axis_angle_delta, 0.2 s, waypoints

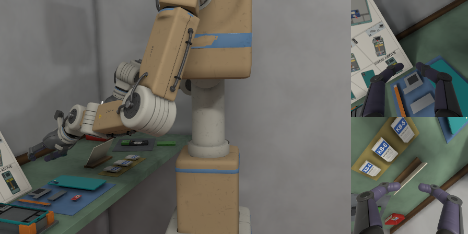R 372 -147 106, 38 0 -93, 80 51 33, 35, tips 0 -26 131, 0 25 131. L 479 134 109, 75 -35 -57, -57 -78 -26, 26, tips 0 22 146, 0 -21 146. Base. Camera -101 1196 456, 16 -97 -20, -99 -16 -3

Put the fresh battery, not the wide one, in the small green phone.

right position: -1.6 3.8 -2.0; rotation: -0.28 0.26 0.92 19.5; gripper: 3.5; index: 0.0 0.0 0.1
left position: 0.0 0.0 0.0; rotation: -0.87 -0.30 -0.39 0.1; gripper: 2.7; index: 0.0 0.0 0.0
base: 0.0 0.0 0.1
